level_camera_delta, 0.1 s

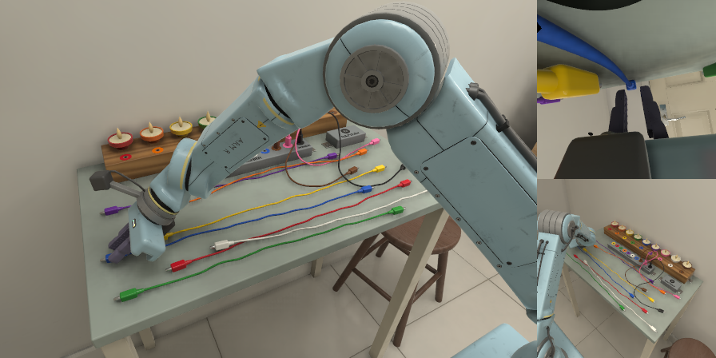R -245 431 385, -71 65 -27, 36 1 -93, 18. Base. Camera 1244, 1 60 80, 100 -2 0

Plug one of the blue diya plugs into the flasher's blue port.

R498506499500500501500 B500500500
